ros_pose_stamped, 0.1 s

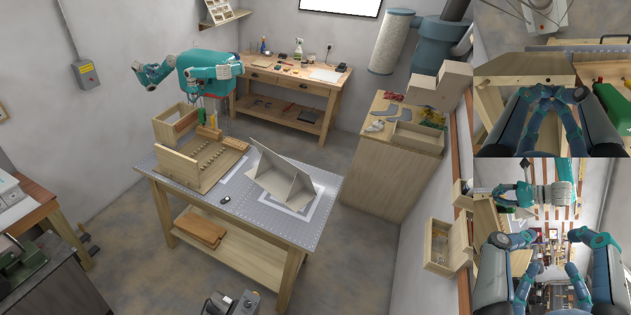R 304 -227 1383, 15 99 -1, 72 -10 69, 55, tips 0 -35 123, 34 0 123, 0 34 123, -34 0 123. L 287 27 1197, 0 0 -100, -58 81 0, 2, tips 0 8 122, 8 0 123, 0 -7 123, -7 0 123. Base. Camera 1813 994 2123, -72 -29 -63, -38 93 0
right_pose: {position: {x: 0.3035, y: -0.2274, z: 1.3828}, orientation: {x: -0.326, y: -0.632, z: -0.665, w: 0.228}}
right_gripper: {position: 0.0554}
right_thumb: {thumb_x: 0.0000, thumb_y: -0.0346, thumb_z: 0.1230}
right_index: {index_x: 0.0343, index_y: 0.0000, index_z: 0.1229}
right_middle: {middle_x: 0.0000, middle_y: 0.0342, middle_z: 0.1232}
right_ring: {ring_x: -0.0343, ring_y: 0.0000, ring_z: 0.1229}
left_pose: {position: {x: 0.2871, y: 0.0270, z: 1.1971}, orientation: {x: -0.307, y: 0.952, z: 0.001, w: 0.002}}
left_gripper: {position: 0.0017}
left_thumb: {thumb_x: 0.0000, thumb_y: 0.0080, thumb_z: 0.1222}
left_index: {index_x: 0.0078, index_y: 0.0000, index_z: 0.1226}
left_middle: {middle_x: 0.0000, middle_y: -0.0071, middle_z: 0.1227}
left_ring: {ring_x: -0.0073, ring_y: 0.0000, ring_z: 0.1227}
base: {forward: 0.0000, left: 0.0000, turn_left: 0.000}

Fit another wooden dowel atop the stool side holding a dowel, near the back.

right_pose: {position: {x: 0.3036, y: -0.2268, z: 1.3829}, orientation: {x: -0.326, y: -0.632, z: -0.665, w: 0.228}}
right_gripper: {position: 0.0555}
right_thumb: {thumb_x: 0.0000, thumb_y: -0.0347, thumb_z: 0.1230}
right_index: {index_x: 0.0344, index_y: 0.0000, index_z: 0.1228}
right_middle: {middle_x: 0.0000, middle_y: 0.0344, middle_z: 0.1232}
right_ring: {ring_x: -0.0344, ring_y: 0.0000, ring_z: 0.1229}
left_pose: {position: {x: 0.2858, y: 0.0212, z: 1.1936}, orientation: {x: -0.306, y: 0.952, z: -0.002, w: 0.001}}
left_gripper: {position: 0.0000}
left_thumb: {thumb_x: 0.0000, thumb_y: -0.0082, thumb_z: 0.1112}
left_index: {index_x: -0.0165, index_y: 0.0000, index_z: 0.1044}
left_middle: {middle_x: 0.0000, middle_y: 0.0169, middle_z: 0.1056}
left_ring: {ring_x: 0.0170, ring_y: 0.0000, ring_z: 0.1045}
